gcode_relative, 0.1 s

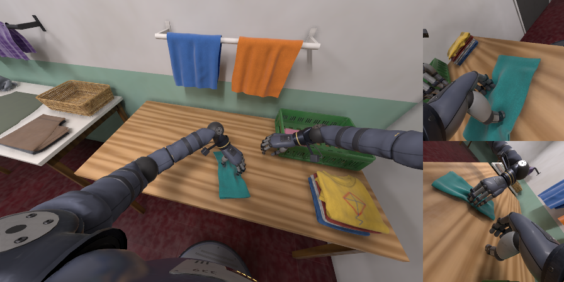R 600 -153 75, 14 18 -97, -4 98 17, 28, tips 15 26 124, 21 68 125, 4 68 125, -13 69 121, -28 71 109. L 500 12 20, 0 -2 -100, 36 93 -1, 60, tips 16 -8 124, 21 -83 125, 4 -84 125, -12 -78 122, -27 -80 109. Base. Head 14 48. Camera 126 19 628, 65 16 -74, 24 -97 0

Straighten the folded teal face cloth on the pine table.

T1 G91 G1 X0.0 Y0.0 Z0.0 A0.0 B0.0 C0.0 S27.2
T2 G91 G1 X0.6 Y-0.9 Z0.0 A-0.1 B0.0 C-1.6 S70.8
T2 M100 (thumb) 0.0 3.9 -0.4
T2 M100 (index) 0.5 -5.1 -0.4
T2 M100 (middle) 0.0 -4.6 -0.4
T2 M100 (ring) 0.0 -6.4 0.0
T2 M100 (little) 0.0 -4.9 -1.0
